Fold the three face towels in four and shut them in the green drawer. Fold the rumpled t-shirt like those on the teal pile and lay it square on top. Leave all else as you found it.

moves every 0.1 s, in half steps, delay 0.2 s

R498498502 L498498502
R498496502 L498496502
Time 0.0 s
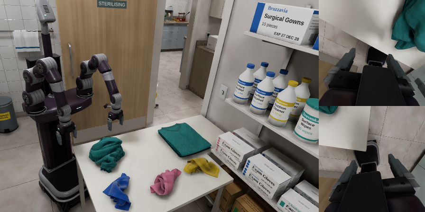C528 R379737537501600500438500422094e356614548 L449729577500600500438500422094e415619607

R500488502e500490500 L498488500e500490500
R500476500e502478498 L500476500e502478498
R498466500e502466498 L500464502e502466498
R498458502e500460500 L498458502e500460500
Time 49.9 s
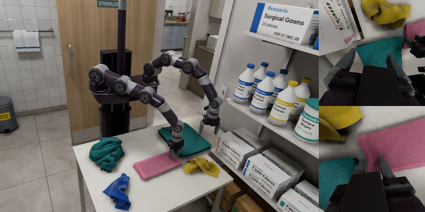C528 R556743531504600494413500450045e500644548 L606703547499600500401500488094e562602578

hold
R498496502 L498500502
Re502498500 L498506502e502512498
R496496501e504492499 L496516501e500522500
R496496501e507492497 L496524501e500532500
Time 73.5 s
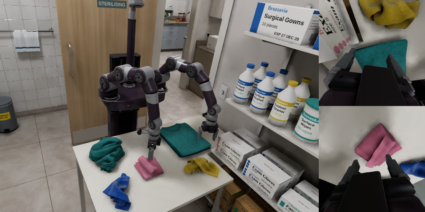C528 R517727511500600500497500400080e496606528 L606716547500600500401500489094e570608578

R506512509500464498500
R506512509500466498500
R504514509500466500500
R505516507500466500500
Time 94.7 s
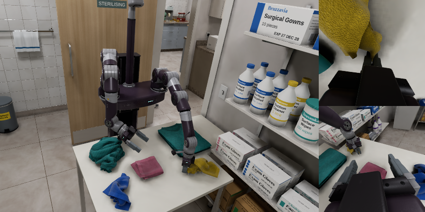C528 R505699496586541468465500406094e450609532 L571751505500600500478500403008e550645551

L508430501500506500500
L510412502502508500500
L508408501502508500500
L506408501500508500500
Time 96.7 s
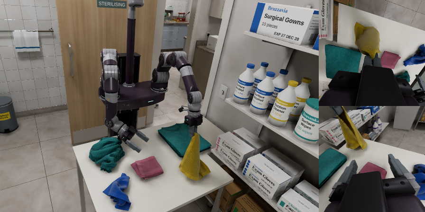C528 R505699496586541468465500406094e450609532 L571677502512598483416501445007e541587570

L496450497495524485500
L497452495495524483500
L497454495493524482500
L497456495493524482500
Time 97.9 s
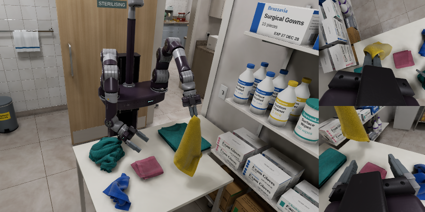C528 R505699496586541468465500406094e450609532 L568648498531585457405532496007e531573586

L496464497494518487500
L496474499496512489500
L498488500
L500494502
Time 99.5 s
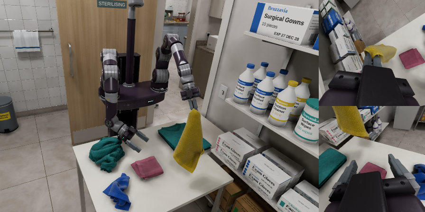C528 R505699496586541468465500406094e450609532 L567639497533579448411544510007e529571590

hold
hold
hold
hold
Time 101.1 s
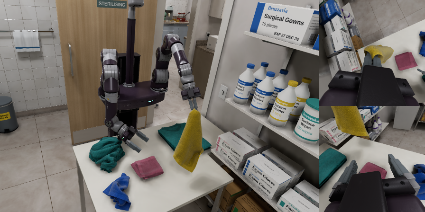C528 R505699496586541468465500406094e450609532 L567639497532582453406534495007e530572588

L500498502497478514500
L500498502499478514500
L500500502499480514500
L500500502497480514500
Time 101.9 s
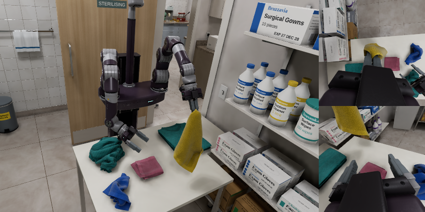C528 R505699496586541468465500406094e450609532 L567640497529587460407516466007e531573584

L500498502497480514500
L500500502498480512500
L499500504500478512500
L497498504499480514500
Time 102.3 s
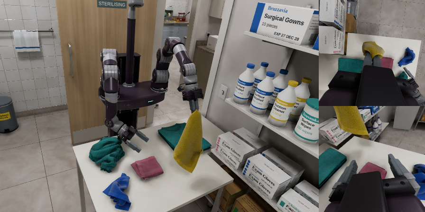C528 R505699496586541468465500406094e450609532 L567640497525590464413505450007e532574582

L498498502497480514500
L500500500498480512500
L500498502498484510500
L499498504499488508500
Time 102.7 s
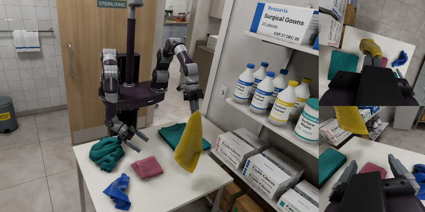C528 R505699496586541468465500406094e450609532 L567641497522592467421497439007e533575581

hold
hold
hold
L500500502
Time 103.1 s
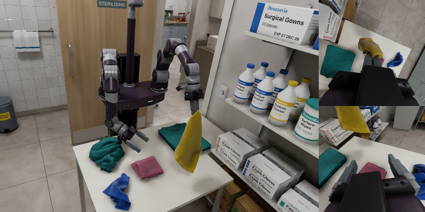C528 R505699496586541468465500406094e450609532 L567641497520593468427492432007e534575580

hold
L500498502
hold
hold
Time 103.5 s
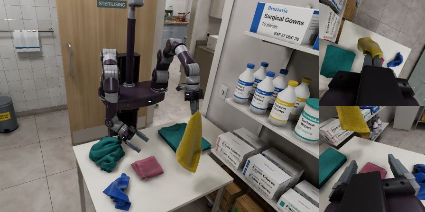C528 R505699496586541468465500406094e450609532 L567641497520593468427492432007e534575580

hold
hold
hold
hold
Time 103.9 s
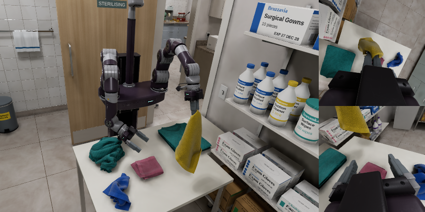C528 R505699496586541468465500406094e450609532 L567641497520593468427492432007e534575580

hold
L499498504498494502500
L500498502497486506500
L498500502495480507500
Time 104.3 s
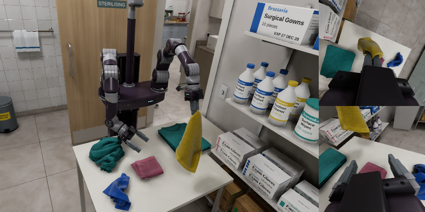C528 R505699496586541468465500406094e450609532 L567641497520593468427492432007e534575580

L498500502495478507500
L498500502493476507500
L498500502492474509500
L498498502492474509500
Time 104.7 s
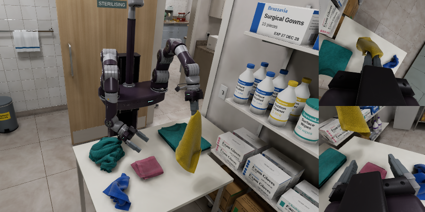C528 R505699496586541468465500406094e450609532 L567641497520592468439486422007e533575580

L498498502492474509500
L498500502494474509500
L498500502494474509500
L498500502492476509500
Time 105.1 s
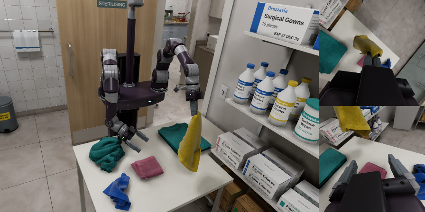C528 R505699496586541468465500406094e450609532 L566641496520592466454479414007e533575580

L498500502492476509500
L500498502493474507500
L500498502492474509500
L498500502492476511500
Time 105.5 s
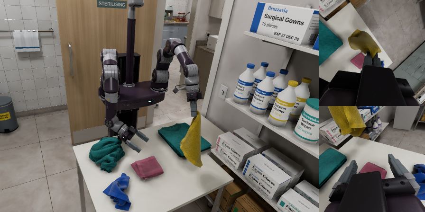C528 R505699496586541468465500406094e450609532 L566642496520592466473472408007e533575580

L497500504492476511500
L497500504492476513500
L498500502492478513500
L498500502492478513500
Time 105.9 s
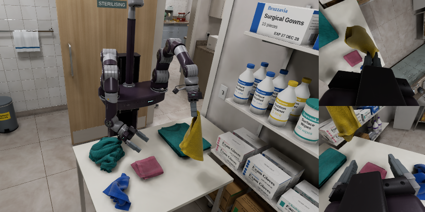C528 R505699496586541468465500406094e450609532 L566642496520591464495464407007e533575581

L498500502492476513500
L500500502493476513500
L498500502492478513500
L498500502492478513500
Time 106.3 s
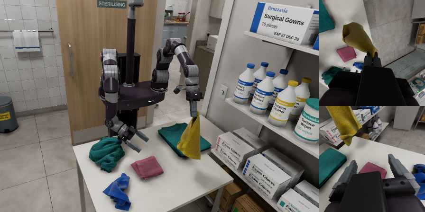C528 R505699496586541468465500406094e450609532 L565643496517591462515459410007e533575582

L498498502492476513500
L498498502492476513500
L498500502492478513500
L500500502494484511500
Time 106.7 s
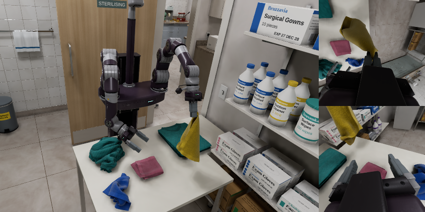C528 R505699496586541468465500406094e450609532 L565643496515590459535457417007e534574583

L500500502497488507500
hold
hold
hold
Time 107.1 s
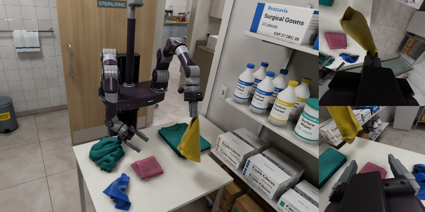C528 R505699496586541468465500406094e450609532 L565643495514590458546456423007e534574583

hold
hold
hold
hold
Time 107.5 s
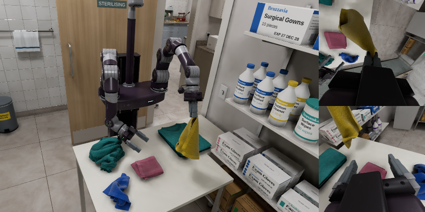C528 R505699496586541468465500406094e450609532 L565643495514590458547457423007e534574583

hold
L499498504498498500500
hold
L500496502500500500500
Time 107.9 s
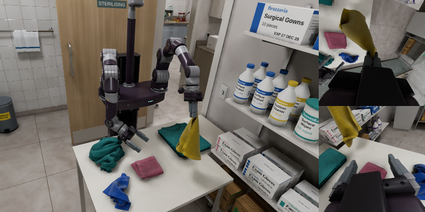C528 R505699496586541468465500406094e450609532 L565643495514590458547456423007e534574583

L500496502
hold
hold
hold
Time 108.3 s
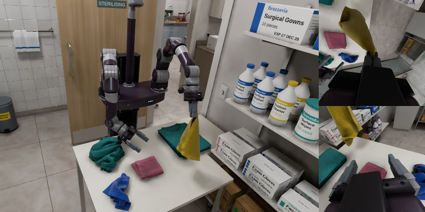C528 R505699496586541468465500406094e450609532 L565643495514589458547456423007e534574583

hold
hold
hold
hold
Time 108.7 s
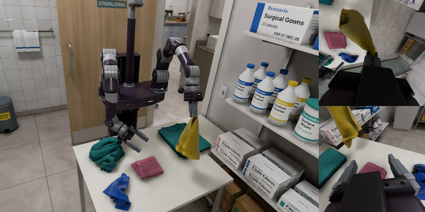C528 R505699496586541468465500406094e450609532 L565643495514589458547456423007e534574583

hold
hold
hold
hold
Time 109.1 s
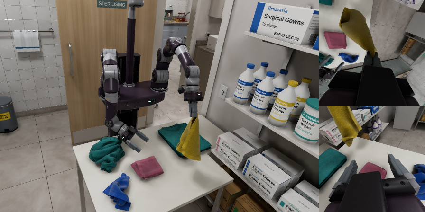C528 R505699496586541468465500406094e450609532 L565643495514589458547456423007e534574583

hold
hold
hold
hold
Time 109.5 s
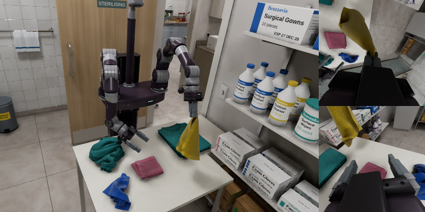C528 R505699496586541468465500406094e450609532 L565643495514589458547456423007e534574583

hold
hold
hold
hold
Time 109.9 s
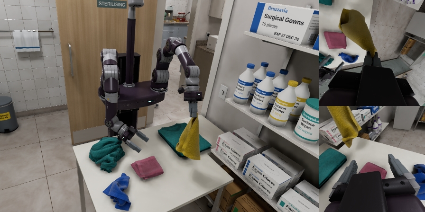C528 R505699496586541468465500406094e450609532 L565643495514589458547456423007e534574583

hold
hold
hold
hold
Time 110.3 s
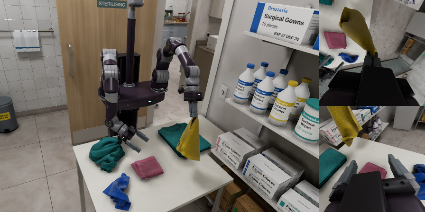C528 R505699496586541468465500406094e450609532 L565643495514589458547456423007e534574583

hold
hold
hold
hold
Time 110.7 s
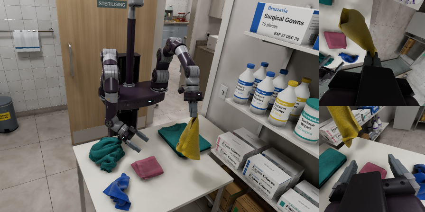C528 R505699496586541468465500406094e450609532 L565643495514589457547456423007e534574583

hold
hold
hold
hold
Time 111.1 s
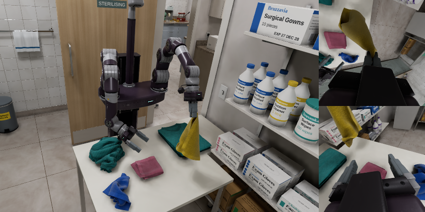C528 R505699496586541468465500406094e450609532 L565643495514589458547456423007e534574583

R512498502500500500460e509502496
R526496501498500498460e521500486 Le500500498
R539496499498500498460e531502486
R547496497498500498482e537502489
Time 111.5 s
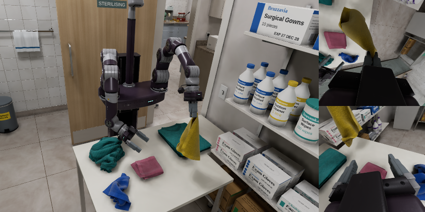C528 R507699496586540468465500406073e452609531 L565643495514589458547456423007e534574583

R551494497499500496500e538504495 Le500506500
R551494499499500496500
R551494499499500496500
R553494498497500495500
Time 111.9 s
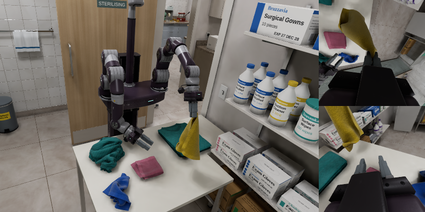C528 R516698495587538468465500406040e458609529 L565643495514589457547456423007e534574583

R551494497
R551494497498500498500
R551496499499500496500
R551496499499500496500
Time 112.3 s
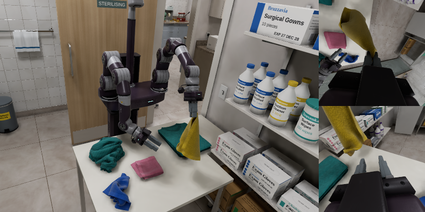C528 R527697494588535467465500406040e465611531 L565643495514589457547456423007e534575583

R551494497499500496500
R547494499
R539496499498500498500
R526496501
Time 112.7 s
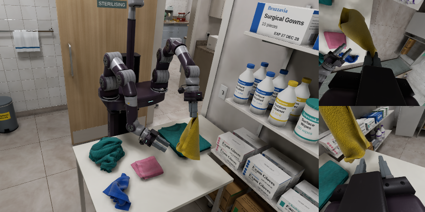C528 R541697493589532467465501406040e473614532 L565643495514589457547456423007e534575583

R512496500498500498500
hold
hold
hold
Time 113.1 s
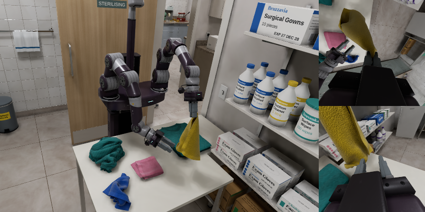C528 R546696493589531467465500406040e475615532 L565643496514589457547456423007e534575583

hold
hold
hold
hold
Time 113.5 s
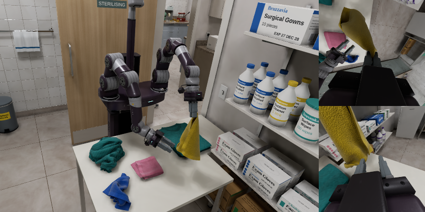C528 R545696493589531467465500406040e475615532 L565643495514589457547456423007e534575583

R504500501
R510502502
R516504501
R520506500500500502500
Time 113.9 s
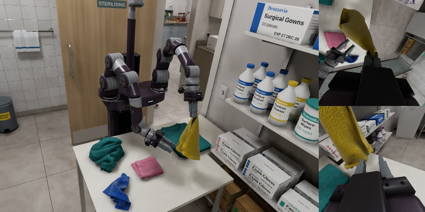C528 R547697493589531467465500406040e475616532 L565643495514589457547456423007e534575583

R520506500
R520504500
R519506497
R517506495
